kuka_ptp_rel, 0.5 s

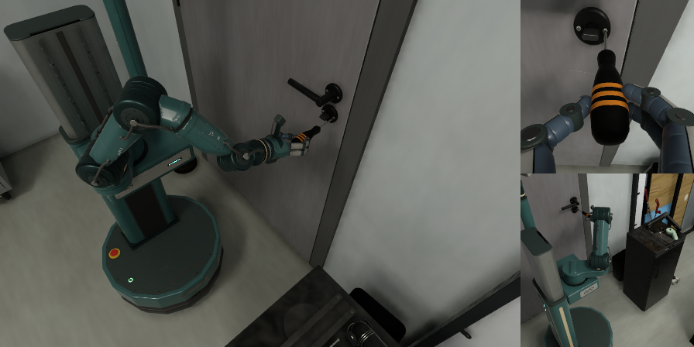R joints 31 -77 30 107 -66 -44 122, 410 377 953, 2 94 -33, 99 3 14, 23, tips 0 -18 121, 10 18 123, -10 20 123. Torso joints 565. Camera 839 -127 1594, -49 41 -77, 64 77 0

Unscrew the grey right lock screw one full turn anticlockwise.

PTP_REL {A1 5.52, A2 -9.37, A3 0.54, A4 1.28, A5 15.24, A6 3.27, A7 -29.65}
GRIP(7.0)
